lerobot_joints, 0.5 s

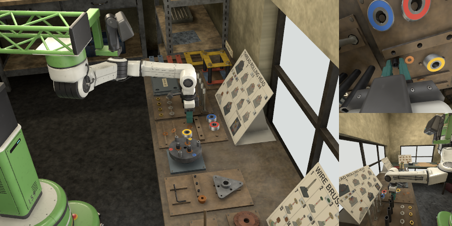R joints -87 70 93 78 -71 -84 -4, 712 360 830, 0 0 -100, 20 -98 0, 22. Torso joints 428. Base. Camera 944 -1156 1962, -17 80 -58, 98 18 -5
{"j1.pos": -87.1, "j2.pos": 70.3, "j3.pos": 92.5, "j4.pos": 78.3, "j5.pos": -71.0, "j6.pos": -83.5, "j7.pos": -4.1, "grip.pos": 23, "t1.pos": 428.1, "forward.pos": 0.0, "left.pos": 0.0, "turn_left.pos": 0.0}

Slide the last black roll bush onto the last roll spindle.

{"j1.pos": -87.2, "j2.pos": 70.9, "j3.pos": 91.9, "j4.pos": 79.3, "j5.pos": -71.4, "j6.pos": -84.5, "j7.pos": -4.7, "grip.pos": 0, "t1.pos": 428.1, "forward.pos": 0.1, "left.pos": 0.0, "turn_left.pos": 0.0}
